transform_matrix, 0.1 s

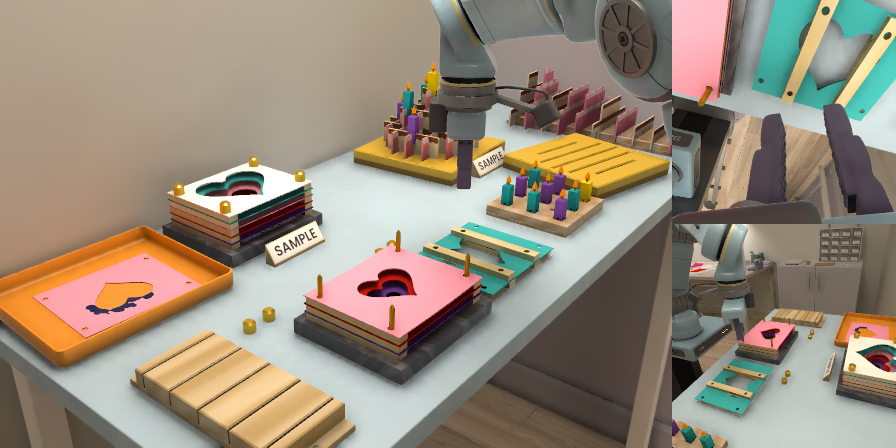R 591 -258 939, -4 3 -100, 50 -86 -4, 25. Base. Camera 172 467 1264, 59 -69 -42, -76 -65 -2
matrix: 0.864 0.502 -0.039 0.591 0.503 -0.864 0.027 -0.258 -0.020 -0.043 -0.999 0.939; gripper: 0.025
base: 0.000 0.000 0.000

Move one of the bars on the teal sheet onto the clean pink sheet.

matrix: 0.935 0.353 -0.024 0.587 0.353 -0.935 0.016 -0.280 -0.017 -0.024 -1.000 0.936
